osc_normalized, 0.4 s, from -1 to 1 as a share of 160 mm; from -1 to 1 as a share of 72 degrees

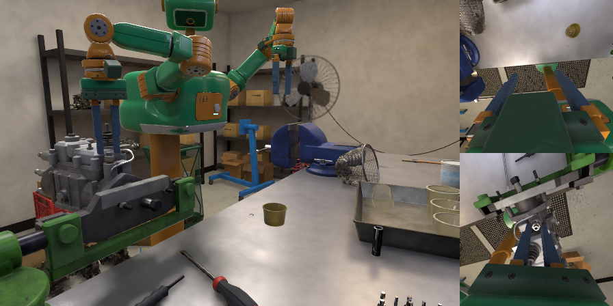R 203 -410 241, 0 0 -100, -41 -91 0, 19. L 325 149 366, 1 0 -100, 0 -100 0, 80. Camera 747 -745 340, -57 80 -18, 82 58 0

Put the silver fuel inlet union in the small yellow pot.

[0.001, 0.005, -0.020, -0.001, -0.001, -0.095, 1.00, -0.002, -0.001, 0.001, 0.000, 0.000, 0.000, -1.00]
